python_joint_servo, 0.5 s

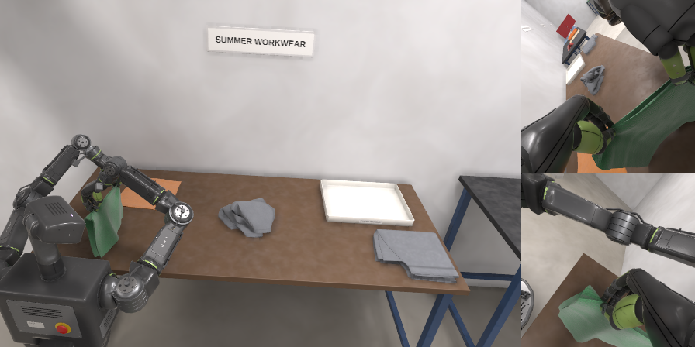R joints 103 17 -63 90 110 -84 -8, 393 52 230, 1 0 -100, 2 100 0, 0, tips 18 45 122, 21 61 126, 4 58 125, -13 54 122, -27 55 109. L joints 102 13 -59 47 102 -95 -52, 575 49 230, 14 -1 -99, 3 100 -1, 0, tips 18 -47 121, 19 -62 126, 3 -55 124, -12 -52 122, -28 -55 109. Torso joints 236. Base. Camera -751 -650 1154, 85 5 -52, 9 -100 5
right.servo_j([1.800, 0.298, -1.093, 1.566, 1.913, -1.460, -0.146])
right.gripper.move(0.000)
right.move_thumb(0.018, 0.045, 0.122)
right.move_index(0.021, 0.061, 0.126)
right.move_middle(0.004, 0.058, 0.125)
right.move_ring(-0.013, 0.054, 0.122)
right.move_little(-0.027, 0.055, 0.109)
left.servo_j([1.788, 0.226, -1.025, 0.816, 1.788, -1.654, -0.911])
left.gripper.move(0.000)
left.move_thumb(0.018, -0.047, 0.121)
left.move_index(0.019, -0.062, 0.126)
left.move_middle(0.003, -0.055, 0.124)
left.move_ring(-0.012, -0.052, 0.122)
left.move_little(-0.028, -0.055, 0.109)
torso.move(0.236)
base.move(0.000, 0.000, 0.000)

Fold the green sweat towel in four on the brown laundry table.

right.servo_j([1.800, 0.299, -1.093, 1.569, 1.913, -1.459, -0.144])
right.move_thumb(0.021, 0.076, 0.103)
right.move_index(0.020, 0.037, 0.115)
right.move_middle(0.005, 0.047, 0.120)
right.move_ring(-0.013, 0.053, 0.122)
right.move_little(-0.027, 0.056, 0.109)
left.servo_j([1.786, 0.226, -1.026, 0.815, 1.785, -1.650, -0.912])
left.move_thumb(0.021, -0.077, 0.102)
left.move_index(0.020, -0.036, 0.115)
left.move_middle(0.004, -0.047, 0.120)
